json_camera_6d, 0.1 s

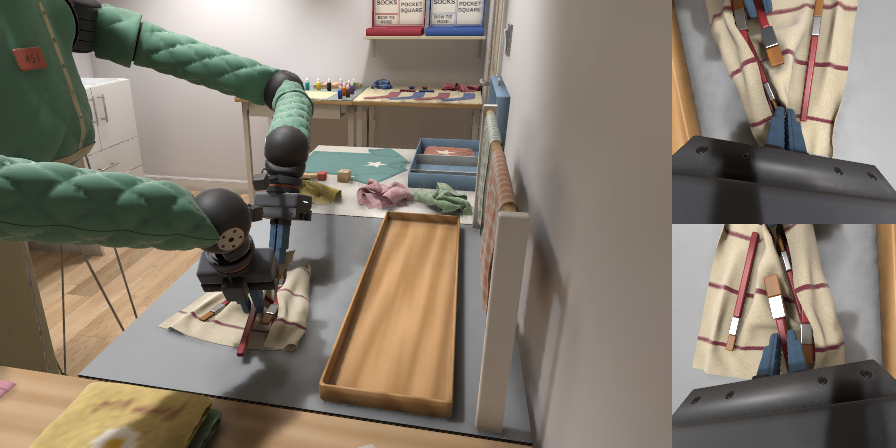R -136 132 881, 11 65 75, 99 -5 -10, 11. L -110 63 1020, -8 100 -4, -81 -4 59, 3. Base. Camera 494, -1 -93 -38
{"right": {"position": [-0.136, 0.132, 0.881], "rotation": [0.033, -0.756, 0.654, 0.994, -0.046, -0.103], "gripper": 0.011}, "left": {"position": [-0.110, 0.063, 1.020], "rotation": [-0.584, -0.080, -0.808, -0.808, -0.041, 0.588], "gripper": 0.003}, "base": [0.000, 0.000, 0.000]}

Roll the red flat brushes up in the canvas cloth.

{"right": {"position": [-0.137, 0.132, 0.882], "rotation": [0.041, -0.751, 0.659, 0.993, -0.043, -0.111], "gripper": 0.001}, "left": {"position": [-0.110, 0.063, 1.022], "rotation": [-0.577, -0.078, -0.813, -0.813, -0.039, 0.581], "gripper": 0.006}, "base": [0.000, 0.000, 0.000]}
